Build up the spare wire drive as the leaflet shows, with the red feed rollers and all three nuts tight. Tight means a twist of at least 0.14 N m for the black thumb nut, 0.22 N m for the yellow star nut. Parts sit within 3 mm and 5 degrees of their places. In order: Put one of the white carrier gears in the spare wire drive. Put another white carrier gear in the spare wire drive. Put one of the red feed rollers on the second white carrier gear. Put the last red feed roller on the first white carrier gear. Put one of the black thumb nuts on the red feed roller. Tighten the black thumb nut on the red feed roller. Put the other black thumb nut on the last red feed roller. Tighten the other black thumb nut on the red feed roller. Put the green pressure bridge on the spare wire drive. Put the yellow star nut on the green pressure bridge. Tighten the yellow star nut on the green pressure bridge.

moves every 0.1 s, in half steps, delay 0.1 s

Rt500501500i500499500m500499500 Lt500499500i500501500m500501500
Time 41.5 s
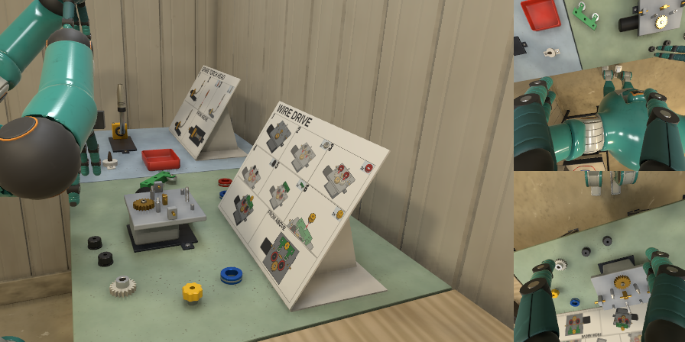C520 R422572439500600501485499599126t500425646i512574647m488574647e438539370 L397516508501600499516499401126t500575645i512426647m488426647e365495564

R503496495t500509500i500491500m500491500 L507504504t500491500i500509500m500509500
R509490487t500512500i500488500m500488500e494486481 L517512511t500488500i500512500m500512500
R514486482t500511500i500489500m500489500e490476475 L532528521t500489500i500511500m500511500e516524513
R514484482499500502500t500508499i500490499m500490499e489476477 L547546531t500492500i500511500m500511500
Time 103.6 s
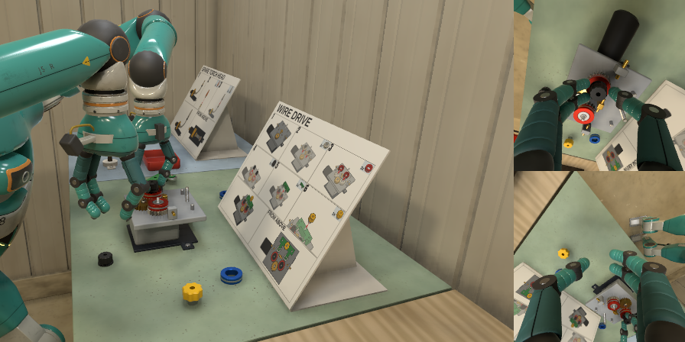C520 R448568402500600500405500531028t500477646i512522647m488522647e405528344 L447582468500600500570500571026t500522645i512479647m488479647e435507539

hold
L500500500500504500500t500496500i500505500m500504500
L500500500500510500500t500495500i500506500m500505500
L502500501500520500500i500506500m500505500e500500500
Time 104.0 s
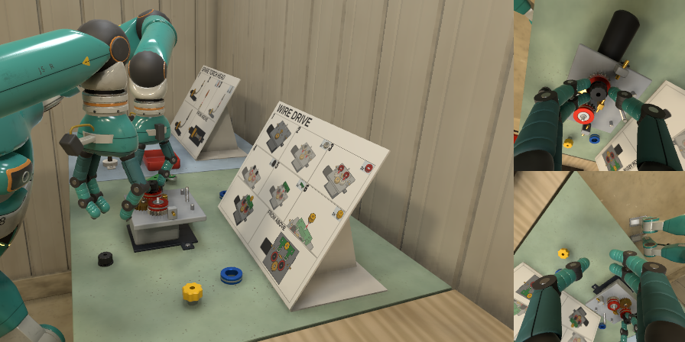C520 R448568402500600500405500531028t500477646i512522647m488522647e405528344 L447582468500600500571500570023t500520645i512481647m488481647e435508539

L502500501500536500500i500506500m500505500
L501500498500570500500t500499500i500501500m500501500
L500500500500600500500t500491497i500508497m500507497
L500502500500612500500t500482492i500514494m500514494e508518502
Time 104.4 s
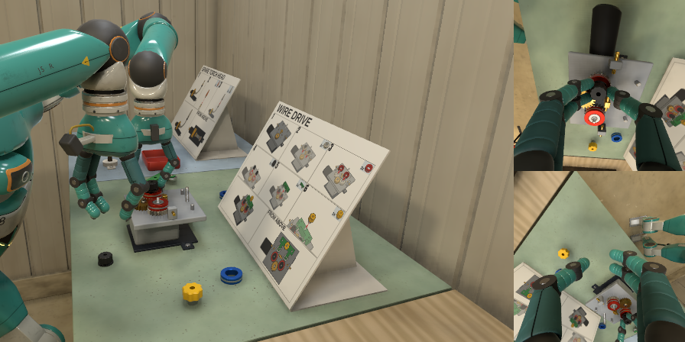C520 R447568402500600500405500531028t500477646i512522647m488522647e405528344 L447582467500600500593500536018t500519646i512484647m488483647e436509539

L500502500500614500500t500475488i500519491m500519492
L498500499499616502500
L498500499499616502500e507518504
L498500499500616500500i500517493
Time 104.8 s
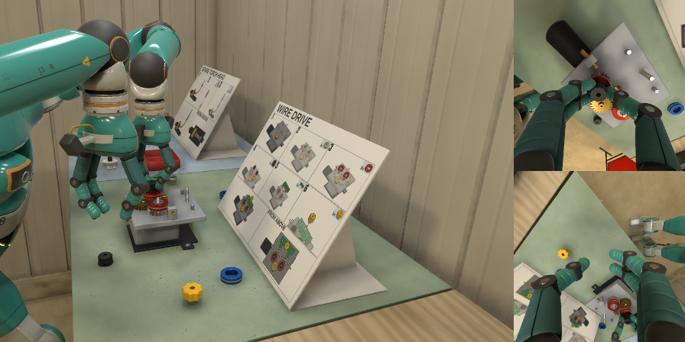C520 R448568402500600500405500531028t500477646i512522647m488522647e405528344 L447582467500600500587500451014t500517645i512487646m488485646e438514540

L498500499500616500500
L497500501500614500500
L497500501499614502500e505516503
L497500501499616502500
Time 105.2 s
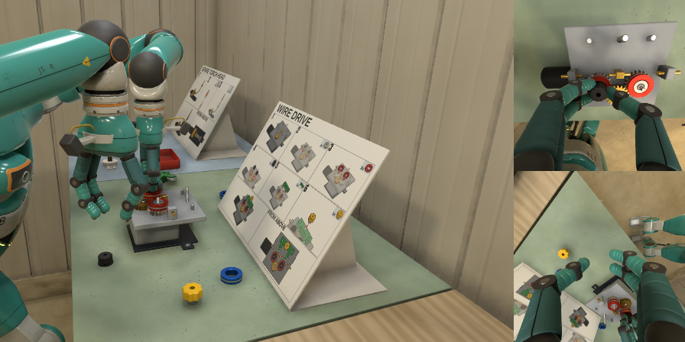C520 R448568402500600500405500531028t500477646i512522647m488522647e405528344 L447582467500600500519500402014t500517645i512487646m488485646e440518541

L497500501500616500500
L496500503500616500500e504514502
L496500503499616502500
L496500503499616502500
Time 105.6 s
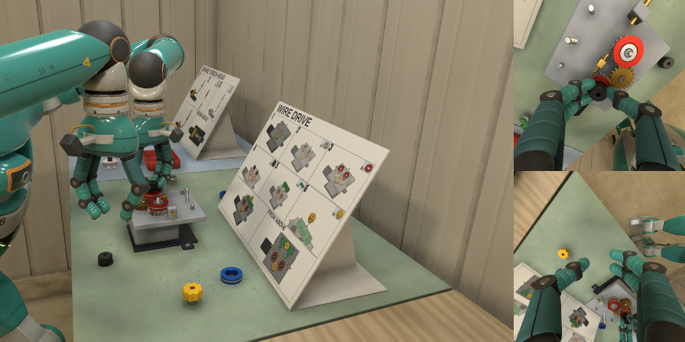C520 R448568402500600500405500531028t500477646i512522647m488522647e405529344 L447582467500600500436500423014t500517645i512486646m488485646e441522541

L498500504499612502500e504514502
L498500504500594500500
L498500504500574500500
L499500502499566502500
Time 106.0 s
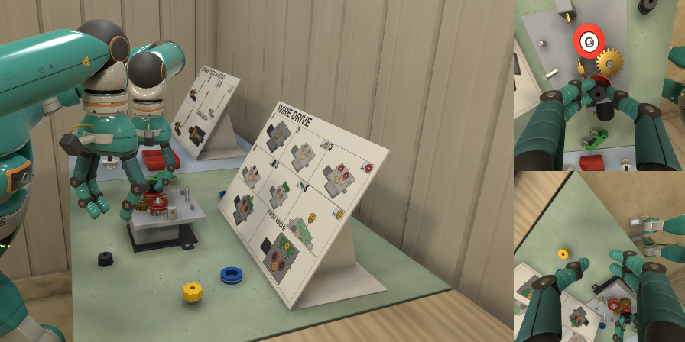C520 R447568402500600500405500531028t500477646i512522647m488522647e405529344 L447582467500600500401500489014t500516645i512486646m488485646e442525541

L499500502499564502500
L499500502500564500500e501504503
L499500502500562500500
L500500500500478500500
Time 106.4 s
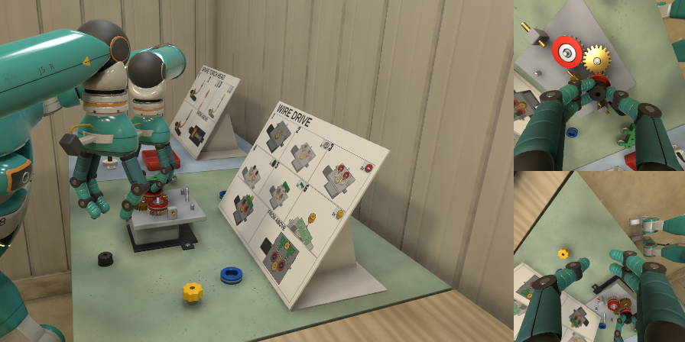C520 R448567402500600500405500531028t500477646i512522647m488522647e405529344 L447582467500600500407500537014t500516645i512485647m488485646e442527541

hold
hold
hold
hold
R494506512500498500500t500497500i500502500m500502500 L500498500t500487494i500510496m500510496
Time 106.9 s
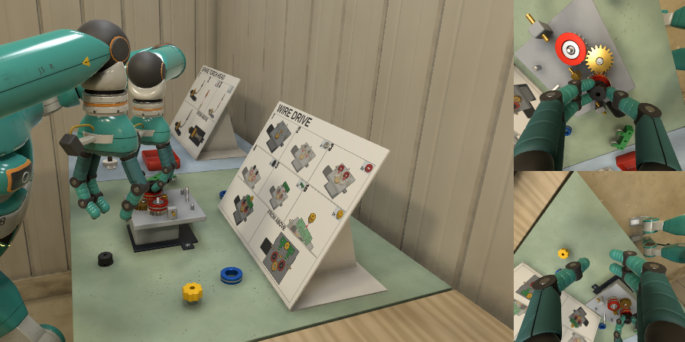C520 R447568402500600500405500531028t500477646i512522647m488522647e405529344 L447582467500600500402500522014t500516645i512486647m488485646e442527541

R486514527500496500500 L500496500t500499500i500501500m500501500
R480530539500492500500 L500488500t500501500i500499500m500499500
R474546547500490500500 L500480500500498500500t500502500i500498500m500498500
R473554549500490500500 L499468506500490500500t500503499i500497499m500497499
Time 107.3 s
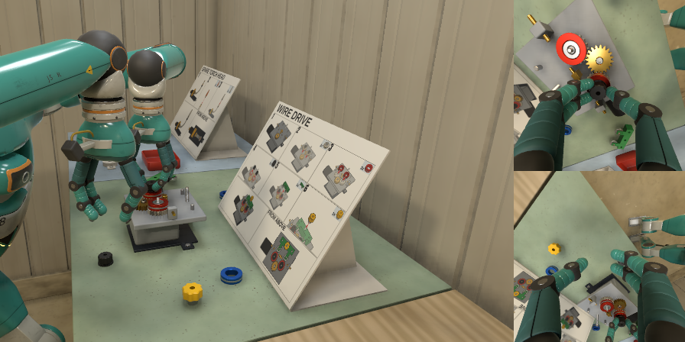C520 R444573409500600499404500526032t500474646i512524647m488524647e407530346 L447581467500600500402500522018t500518646i512484647m488483647e442527541

R473556549502488501500 L497466514500476500500t500505499i500493499m500495499
R474558547502488501500 L494482538500450500500t500505500m500495500
R474558547500490500500 L491500558500426500500
R475558550500488500500 L487512570502412501500i500498500
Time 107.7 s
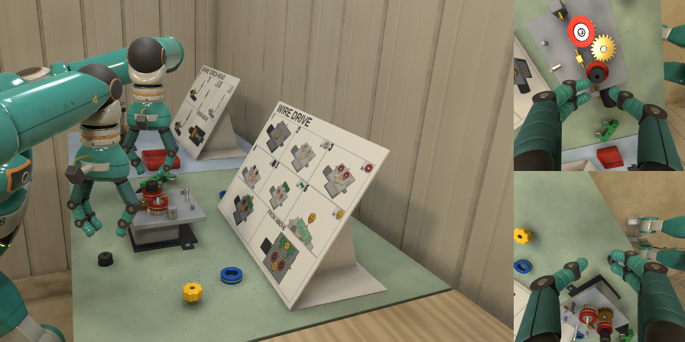C520 R439585420500600500402500518033t500474646i512524647m488524647e412536350 L446576473500600500400500494028t500523645i512478646m488478646e440524545

R475554548502488501500e524524528 L486518571502408501500e462492566
R479542536502492501500 L487522570500408500500e457492566
R485526526501494498500 L485522569500408500500e455498567
R492514516 L485524569502408501500e455502562
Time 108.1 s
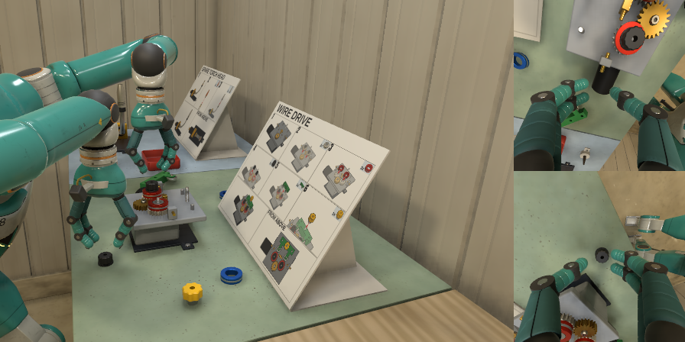C520 R434596429500600500401500511033t500474646i512524647m488524647e418541356 L443580489500600500428500431030t500524645i512477646m488477647e432522560

L487526570502408501500e452504559
L488526568500408500500e448508559
L487526570502408501500e445506555
L485526569502408501500e443506550
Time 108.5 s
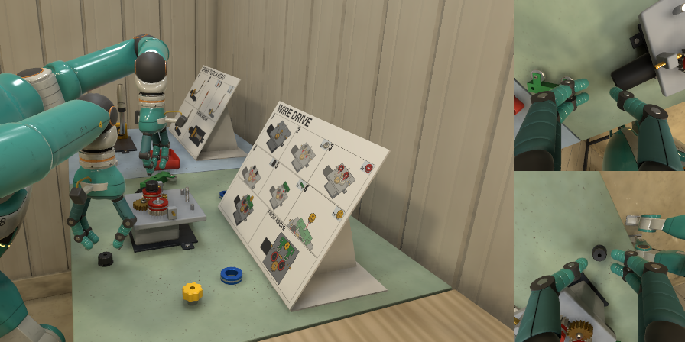C520 R433597430500600500401500510033t500474646i512524647m488524647e419542357 L440586504500600499490499401030t500524645i512477646m488477647e421523574

L485526569503408499500e440506548
L487526570502408501500e437508544
L488524568500410500500e433504540
L487524565503414499500
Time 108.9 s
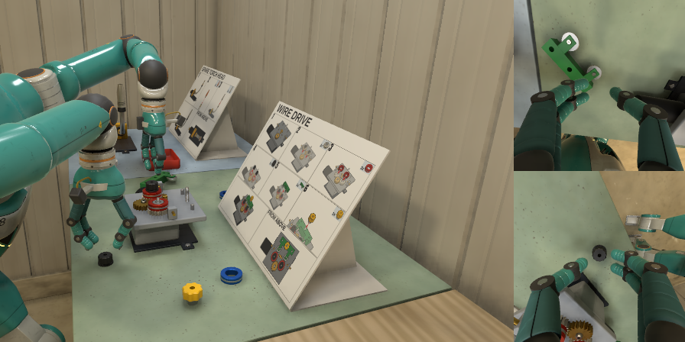C520 R433597430500600500401500510033t500474646i512524647m488524647e419542357 L437592519499600500557500418030t500524645i512477646m488477647e408525585

L488522559503420499500
L490516546500438500500
L493510530500460500500
L497504514502480501500
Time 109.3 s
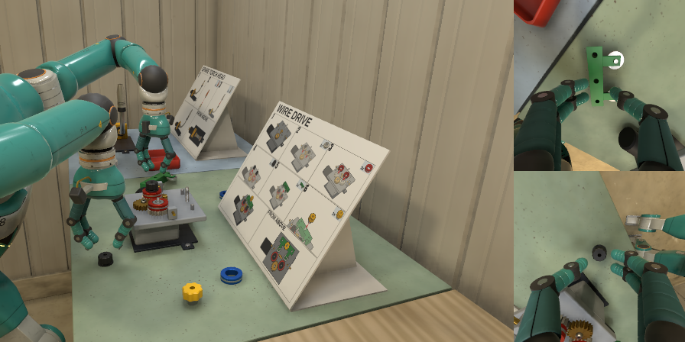C520 R433597430500600500401500510033t500474646i512524647m488524647e419542357 L434596531499600499591500458030t500524645i512477646m488477647e395526591

hold
L502500501
hold
L500500500
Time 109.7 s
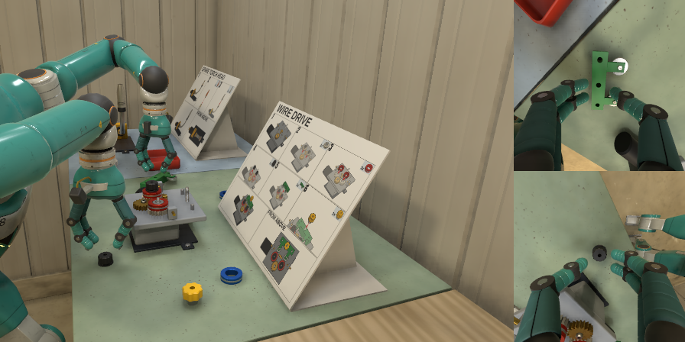C520 R433597430500600500401500510033t500474646i512524647m488524647e419542357 L434596532499600500593501463030t500524645i512477646m488477647e393526592

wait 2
R501510498
R503518499499500502500
R502522501
R500522500
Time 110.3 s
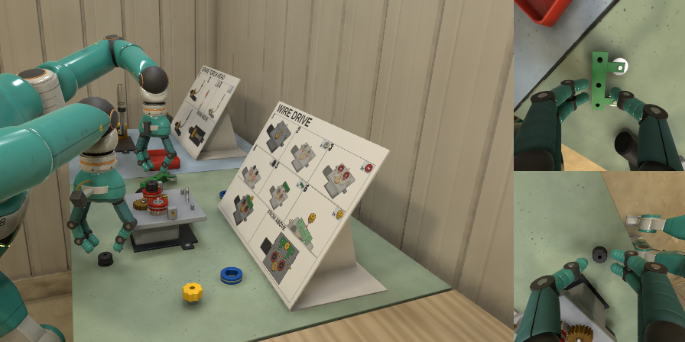C520 R434599430500600500401500510033t500474646i512524647m488524647e419543357 L434596532499600500593501463030t500524645i512477646m488477647e393526592

R500520500
R500516500
R500510500
hold
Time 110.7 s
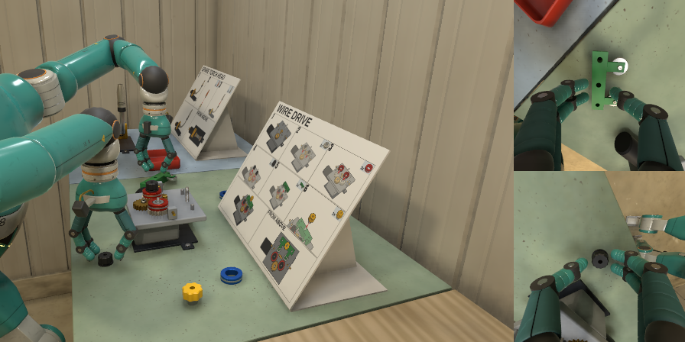C520 R434603430500600500401500510033t500474646i512524647m488524647e419546357 L434596532499600500593501463030t500524645i512477646m488477647e393526592

hold
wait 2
R501504498t500506500i500494500m500494500
R501506498
Rt500506500i500494500m500494500
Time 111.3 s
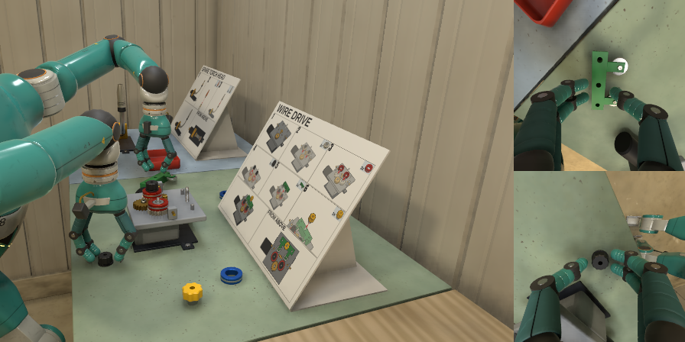C520 R434604430500600500401500510031t500475646i512523647m488523647e419547357 L434596532499600500593501463030t500524645i512477646m488477647e393526592

Rt500506500i500494500m500494500
Rt500506500i500494500m500494500
Rt500501499i500494499m500498499
Rt500502499i500498499m500497499
